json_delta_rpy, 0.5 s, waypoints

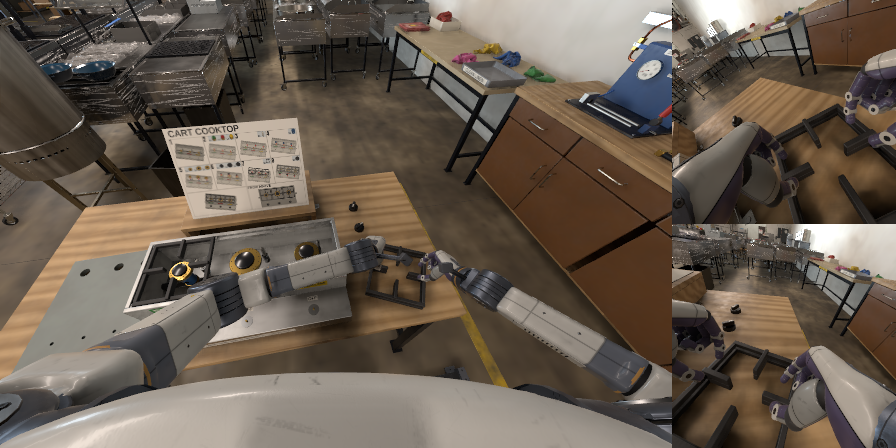R 447 -273 871, 13 44 -89, 96 -26 2, 17, tips 15 24 124, 15 70 125, 7 43 74, -10 41 66, -22 39 60. L 481 -143 872, -5 -22 -97, -97 26 -1, 17, tips 15 -24 124, 15 -70 125, 6 -43 74, -10 -40 66, -21 -39 59. Base. Head 0 52. Camera 125 0 1523, 62 0 -79, 0 -100 0

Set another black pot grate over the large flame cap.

{"right": {"position": {"x": -0.1, "y": -0.4, "z": -36.7}, "rotation": {"roll": 0.2, "pitch": 1.0, "yaw": 0.0}, "grip": 0.09, "thumb": {"thumb_x": 0.1, "thumb_y": 6.6, "thumb_z": 0.0}, "index": {"index_x": 1.1, "index_y": -8.2, "index_z": 0.1}, "middle": {"middle_x": -0.1, "middle_y": 0.1, "middle_z": 0.0}, "ring": {"ring_x": 0.0, "ring_y": -0.1, "ring_z": -0.4}, "little": {"little_x": 0.3, "little_y": 0.1, "little_z": -0.5}}, "left": {"position": {"x": 1.2, "y": -0.4, "z": -36.7}, "rotation": {"roll": 0.0, "pitch": 0.5, "yaw": 0.0}, "grip": 0.10, "thumb": {"thumb_x": 0.1, "thumb_y": -5.6, "thumb_z": 0.0}, "index": {"index_x": 1.1, "index_y": 8.1, "index_z": 0.1}, "middle": {"middle_x": -0.5, "middle_y": 0.3, "middle_z": -0.4}, "ring": {"ring_x": 0.0, "ring_y": -0.1, "ring_z": -0.1}, "little": {"little_x": 0.0, "little_y": -0.2, "little_z": -0.2}}, "base": {"forward": 0.0, "left": 0.2, "turn_left": 0.0}}
